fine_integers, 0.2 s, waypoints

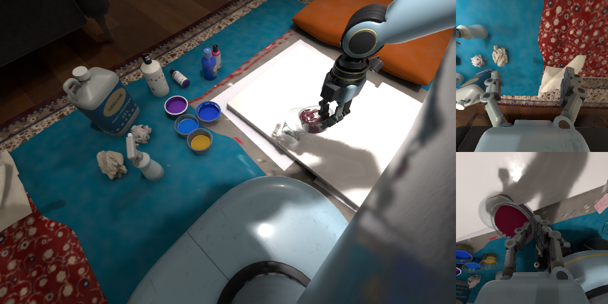R 157 -446 218, -20 4 -98, -95 24 20, 3. L 538 242 345, -5 0 -100, 0 100 0, 104. Head -46 65. Camera 144 -43 666, 29 -30 -91, -72 -70 0
15678,-44606,21848,18400,-23671,-2285,324,53776,24154,34453,-2,-30935,-72,10400,-8011,11387

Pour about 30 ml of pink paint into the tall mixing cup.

15970,-44644,22201,18041,-23213,-3156,0,53778,24160,34445,1,-30934,-65,10400,-8022,11387
